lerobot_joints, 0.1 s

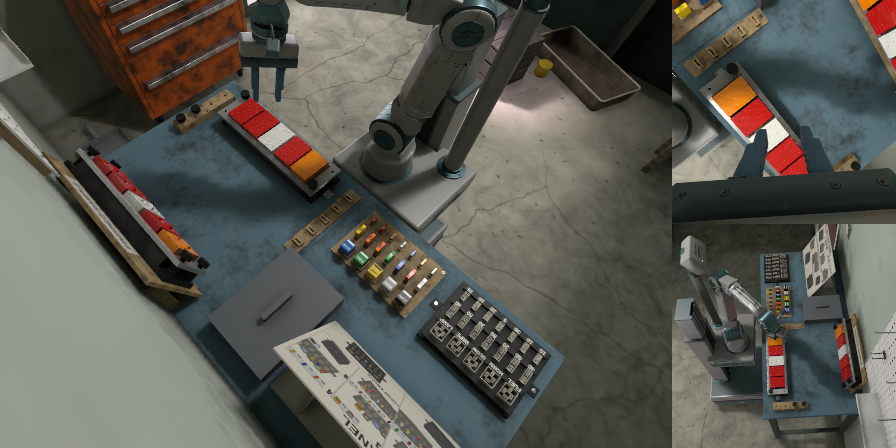R joints 80 -18 32 105 22 83 72, 353 -159 267, 24 7 -97, 83 -52 17, 36. Torso joints 367. Base. Camera 713 377 873, -36 -30 -88, -71 70 5
{"j1.pos": 80.0, "j2.pos": -17.6, "j3.pos": 32.4, "j4.pos": 105.4, "j5.pos": 22.3, "j6.pos": 83.5, "j7.pos": 71.5, "grip.pos": 33, "t1.pos": 366.5, "forward.pos": 0.0, "left.pos": 0.0, "turn_left.pos": 0.0}

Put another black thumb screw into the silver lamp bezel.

{"j1.pos": 77.0, "j2.pos": -11.2, "j3.pos": 28.7, "j4.pos": 101.3, "j5.pos": 18.9, "j6.pos": 82.3, "j7.pos": 52.2, "grip.pos": 33, "t1.pos": 366.5, "forward.pos": 0.1, "left.pos": 0.0, "turn_left.pos": 0.0}
